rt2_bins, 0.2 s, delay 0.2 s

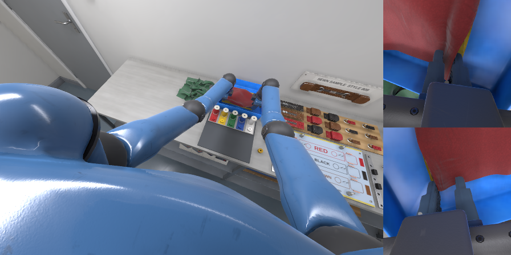R 751 -172 856, 20 0 -98, 98 0 20, 23. L 748 38 855, 32 1 -95, -95 0 -32, 13. Base. Camera 90 23 1564, 44 17 -88, 36 -93 0

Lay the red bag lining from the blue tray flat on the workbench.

0 126 128 129 128 131 128 169 126 128 129 128 132 128 169 128 128 128
